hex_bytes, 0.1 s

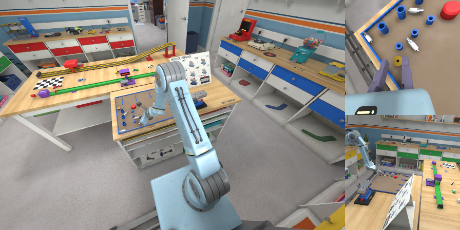R -234 642 540, -77 63 13, 17 0 99, 31. Base. Camera 695, 0 75 66, 100 0 0

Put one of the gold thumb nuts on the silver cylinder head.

7F47EE837800800800934800800800
